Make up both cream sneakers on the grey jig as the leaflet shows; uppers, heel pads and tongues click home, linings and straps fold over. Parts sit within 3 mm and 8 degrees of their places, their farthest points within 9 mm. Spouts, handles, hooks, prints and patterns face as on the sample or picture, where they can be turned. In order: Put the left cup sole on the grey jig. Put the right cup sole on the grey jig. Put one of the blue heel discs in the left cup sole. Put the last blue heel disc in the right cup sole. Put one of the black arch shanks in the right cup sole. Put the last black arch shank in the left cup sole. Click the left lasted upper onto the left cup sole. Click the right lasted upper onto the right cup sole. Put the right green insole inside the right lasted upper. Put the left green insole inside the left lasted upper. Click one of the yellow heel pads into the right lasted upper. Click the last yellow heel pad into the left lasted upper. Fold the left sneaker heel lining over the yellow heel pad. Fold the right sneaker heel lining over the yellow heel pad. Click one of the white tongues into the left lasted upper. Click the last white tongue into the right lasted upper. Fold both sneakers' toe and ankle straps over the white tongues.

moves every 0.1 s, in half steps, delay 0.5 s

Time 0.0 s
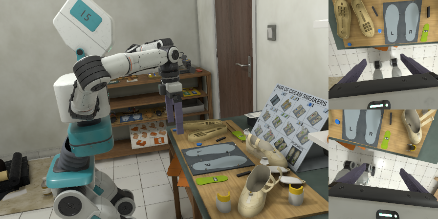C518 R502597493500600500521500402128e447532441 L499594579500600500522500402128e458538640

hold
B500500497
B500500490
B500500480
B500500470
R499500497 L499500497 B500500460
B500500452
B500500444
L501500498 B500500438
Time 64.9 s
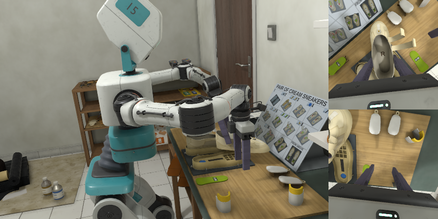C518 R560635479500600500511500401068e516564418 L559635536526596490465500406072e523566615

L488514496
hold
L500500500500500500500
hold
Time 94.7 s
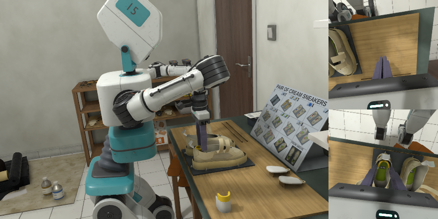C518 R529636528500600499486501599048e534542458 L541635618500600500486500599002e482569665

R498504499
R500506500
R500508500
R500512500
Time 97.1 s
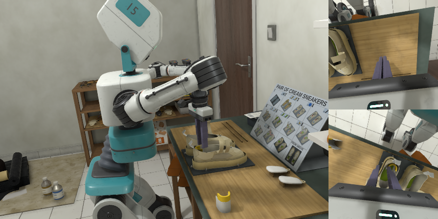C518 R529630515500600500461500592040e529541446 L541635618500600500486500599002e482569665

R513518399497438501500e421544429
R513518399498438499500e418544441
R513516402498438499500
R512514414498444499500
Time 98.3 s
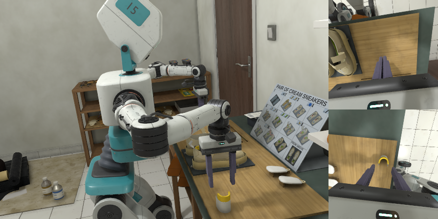C518 R536639456500600500400500490063e486567401 L541635618500600500486500599002e482568665

R499514502500498500500
R499526502
R502528501
R502524501502500501500
R500514500
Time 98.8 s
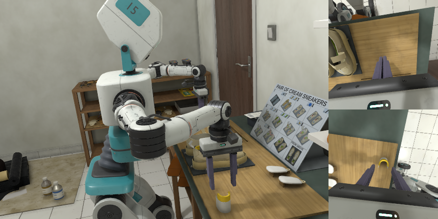C518 R536640454500600500401500488063e484568400 L541635618500600500486500599002e482568665

R500506500500500500500
hold
hold
R500500500500500500475
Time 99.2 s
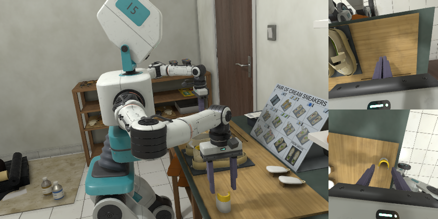C518 R537644455500600499401500487063e485568401 L541635618500600500486500599002e482568665

hold
hold
hold
hold
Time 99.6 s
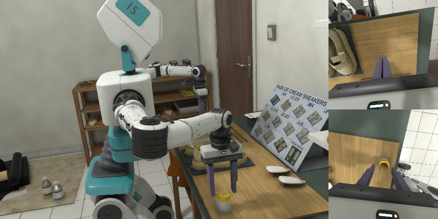C518 R537646455500600500401500487063e485568401 L541635618500600500486500599002e482568665

hold
hold
hold
R497474510500504500500
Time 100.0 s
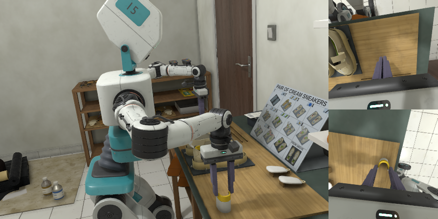C518 R537646455500600500401500487043e486568401 L541635618500600500486500599002e482568665

R496448525500512500500
R494442557500524500500
R491446589500536500500e568450530
R487446606500542500500e582434546
R487444607502544501500e582432559 L500500500
R487444610502546501500e580432569
R487444612502546501500e572430579
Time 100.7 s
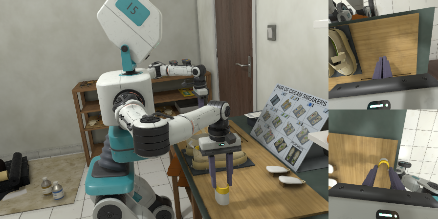C518 R536639459500600500400500494043e487567401 L540635618500600500486500599002e482568665

R487444612502546501500e563432588
R488444613503546499500e552434593
R487446614503546499500e542436599
R487450616502548501500e532440606
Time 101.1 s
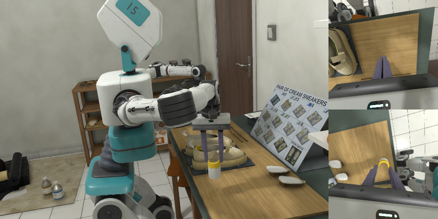C518 R533627482500600499403501525043e504554411 L541635618500600500486500599002e482568665

R488464617502550501500e525448611
R487476621503550499500e518456616
R486488623503550499500e510464619
R487496623503550499500
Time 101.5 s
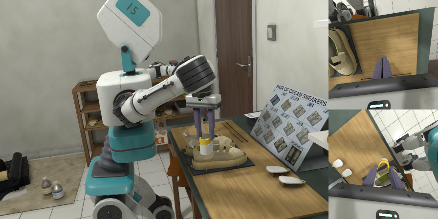C518 R530614507500600499418501557043e518538431 L541635618500600500486500599002e482568665

R488502622503550499500
R488506613503546499500
R493528581503534499500
R497552550503522499500
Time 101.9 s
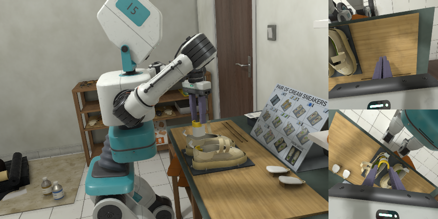C518 R527607533500600499445501584043e524526457 L541635618500600500486500599002e482568665

R500558522
R502548505
R501526498
R501508498
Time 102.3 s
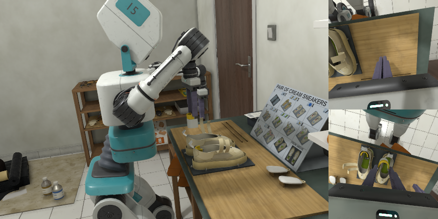C518 R524607556500600499475501597043e523522484 L541635618500600500486500599002e482568665

hold
hold
R502522501500502500500
R504544500
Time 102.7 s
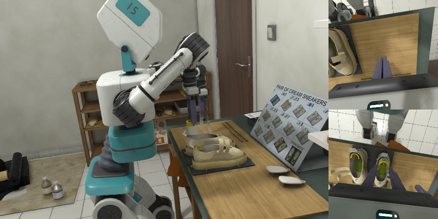C518 R523618563500600500485500599043e525526492 L541635618500600500486500599002e482568665

R503554499
R500554500
R500550500
R500542500
R500526500
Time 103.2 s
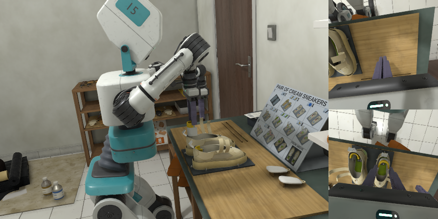C518 R524621563500600500485500599043e525527493 L541635618500600500486500599002e482568665

R500510500500500500510
R500502500500500500505
hold
R500500500
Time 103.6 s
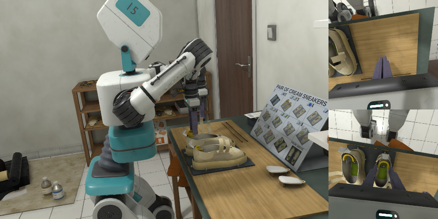C518 R524632563500600500486500599043e528532496 L541635618500600500486500599002e482568665

hold
hold
hold
R498492499
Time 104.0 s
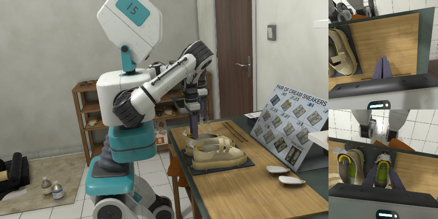C518 R524637563500600500486500599043e528534497 L541635618500600500486500599002e482568665

R496484500
R496484500
R496490500500500500478
R496494500
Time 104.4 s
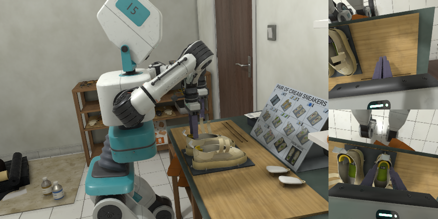C518 R524637563500600500485500599048e528534497 L541635618500600500486500599002e482568665

R496498498
R498502499
R500504500
R500506500
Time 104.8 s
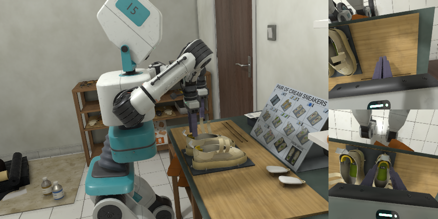C518 R523634563500600500485500599048e528532496 L541635618500600500486500599002e482568665

R500510500
R500514500
R500514500
R500514500
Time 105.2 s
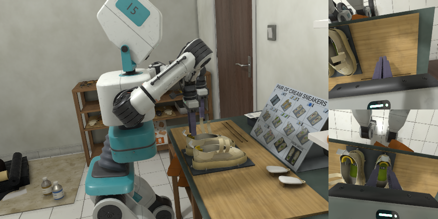C518 R522634563500600500485500599025e527532496 L541635618500600500486500599002e482568665

R500520500
R500526500
R498530499
R498534499
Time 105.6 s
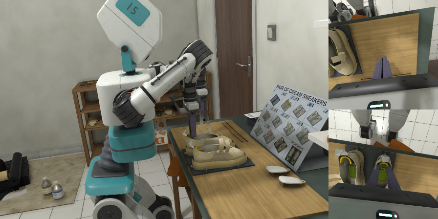C518 R522636563500600500485500599026e528533497 L541635618500600500486500599002e482568665

R498536499e500508513
R498536499
hold
hold
R500510500 L488494479
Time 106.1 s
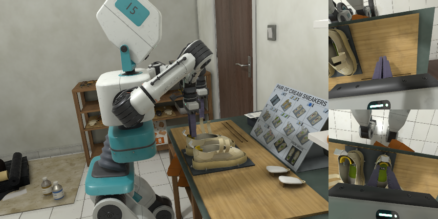C518 R522636563500600500486500599026e528533497 L540635618500600500486500599002e482568665

R502484496 L471488452
R521462479502500496500 L455480428e520480487
R545446460502502492500 L445474412e529476483
R564452440502504492500 L442474406
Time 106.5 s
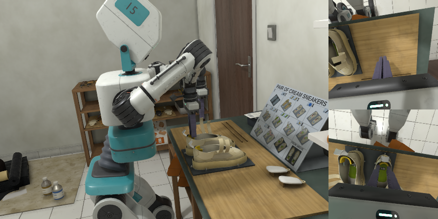C518 R522636563500600500486500599026e528533497 L540635618500600500486500599002e482568665

R579462428501504489504 L439474407
R587466420500504487500 L440474405
R587466420501504489500 L441476403
R585466420501504489500 L441476403
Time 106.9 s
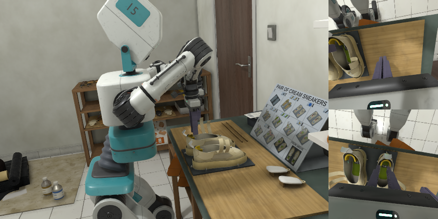C518 R526631559501600500486500599026e527530494 L533632606500600500486500599002e484567664

R584470421500504487500 L440478405e564466429
R584494421500504487500 L444496411e561472423
R585520424499504488500 L451514424e555488427
R583538423499502488500 L469528451e536506451
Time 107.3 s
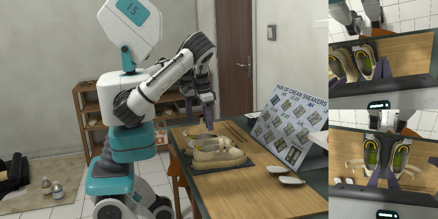C518 R543622543510599501489500599030e526525476 L520626585501600501486499599002e494562657

R581546427499502488500e511544447 L487534478e517516479
R581548427501504489500e516566441 L496522494e504512496
R582550425502504487500e512564445 L501508498
R581550424500504487500e509566451 L501502498499500502500
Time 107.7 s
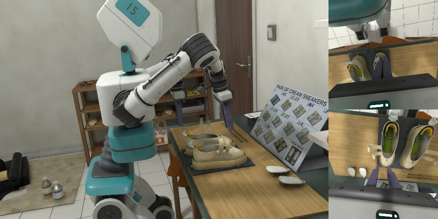C518 R562618526518598502492500600030e525526460 L507623565501600501486499599002e509555641

R580548426500504487500e506560461 L500500500
R581548424499504488500e502548470
R580546426499504488500e501554471
R578544429502504487500e503554477
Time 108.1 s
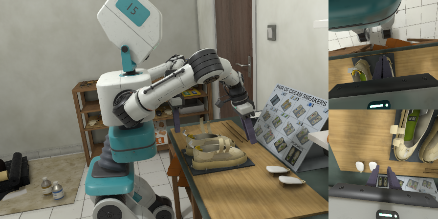C518 R581629509526597502494500600030e527536448 L504628560500600500486500599002e514557634

R572544433501504489500
R553538453500502491500
R531530473
R514514489500500496500
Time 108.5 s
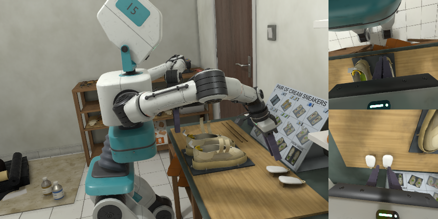C518 R599639491534594501497500600030e529549439 L504628560500600500486500599002e514557634

R504504500
hold
hold
hold
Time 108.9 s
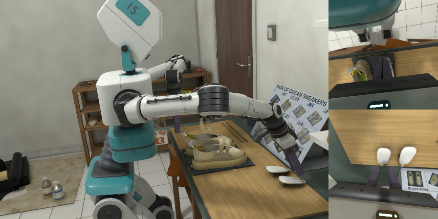C518 R612649479540592500499500600030e530559436 L504629560500600500486500599002e514557634

hold
hold
R502498501
hold
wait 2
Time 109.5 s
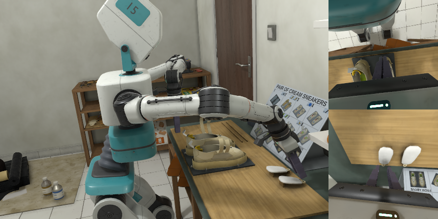C518 R613650478542591500499500600030e530560436 L504629560500600500486500599002e514557634

R507516499500502500500 L504516500
R516532499 L511526501
R516534499 L519514503
R513528500 L522498504
R507518499 L527492504
R503508499500500500477 L533494505
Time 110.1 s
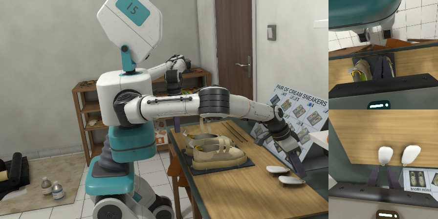C518 R614650478542591500499500600030e530560436 L504629560500600500486500599002e514557634

L537504507
L531510504
L525514504
L517516502
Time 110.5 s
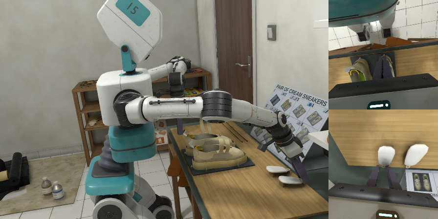C518 R617656478542591500500500600030e532565439 L507631560499600500486500599002e514559635

R500504500 L511512501
L507508499
L504506500
L499502497
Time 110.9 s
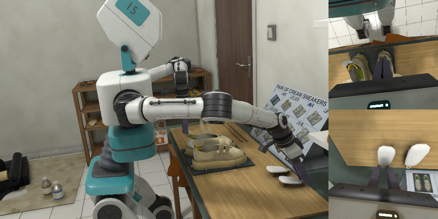C518 R617657478542591500500500600015e532565439 L514631561499600500485500599002e513560636

L491486482
L482472460
L472480426
L465494395e545482388
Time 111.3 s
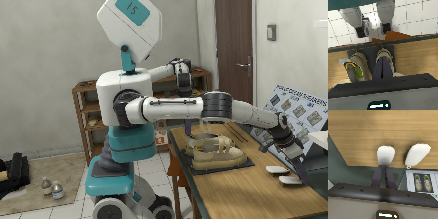C518 R617657478542591500500500600013e532565439 L517634562499600500486500599002e514562637

L471502383e539488372
L483506386e528498382
L496508411e515504411
L507508441498502499500
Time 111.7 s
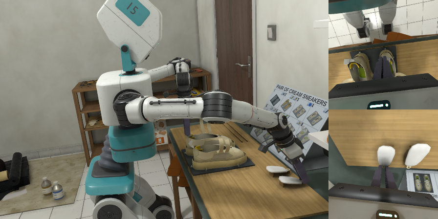C518 R617657478542591500500500600013e532565439 L515631557500600500486500599002e516560632

L518500473
L527494496
L531492504
L533494505
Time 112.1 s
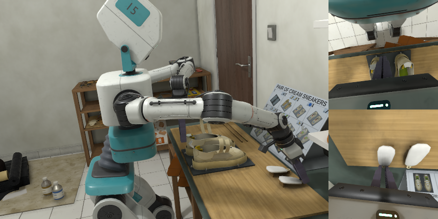C518 R618657478542591500500500600013e532565439 L509631536500600501486499599002e524558606

L539504506
L533512505
L525514504
L517516502
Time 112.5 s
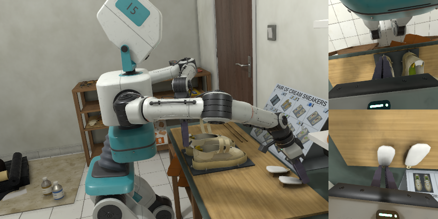C518 R618657478542591500500500600013e532565439 L512631525500600501486499599002e525559599

L511514501
L506510501
L504506502
hold
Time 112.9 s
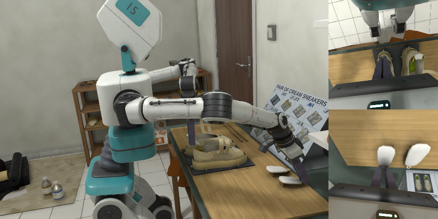C518 R617657478542591500500500600013e532565439 L519631527500600500486500599002e525560601

hold
hold
R499478502 L502476505500496500500
R495452506 L504454515500492500500
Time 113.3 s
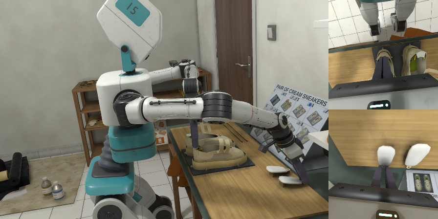C518 R617657478542591500500500600013e532565439 L521634527500600500486500599002e525561602

R478440531 L509454545500478500500e489470548
R460448558499498502500 L515464577500462500500e481474578
R448458577499496502500e500460513 L521466598499452502500e472480596
R439464586500496500500e502462519 L521464605499448502500e463482600
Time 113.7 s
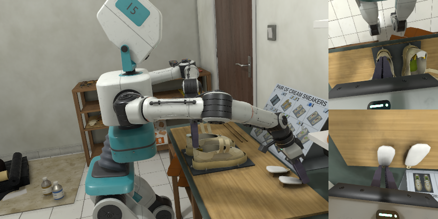C518 R617657478542591500500500600013e532565439 L522635527500600500486500599002e525562602

R435466590500496500500e504466524 L523462606502446501500
R435466590500496500500e506468532 L523464606502448501500
R436466591499496502500e508470538 L522464607502448501500
R436466591501494503500e509472545 L522468607502446501500
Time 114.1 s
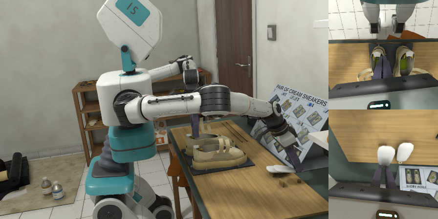C518 R613646485542591500499500600013e531559439 L524625537500600500469500595002e523556612

R436468591 L522482607502446501500
R435472590500496500500 L523500610502446501500
R434478592500496500500 L522528603503450499500
R433486594500496500500 L521556596503454499500
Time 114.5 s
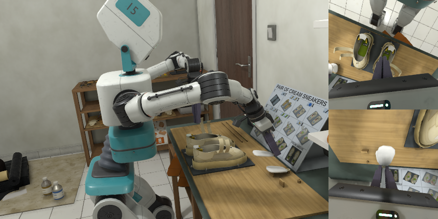C518 R598638504542591501496500600013e532551444 L529617560500600499434501575002e513553634

R435492595500494500500e506482577 L521566593502454501500e449532544
R435494595e502484581 L520564590500454500500e451526536
R433494594502496501500e500494585 L517558582501460498500
R434498592502496501500e495498585 L514550570503466499500
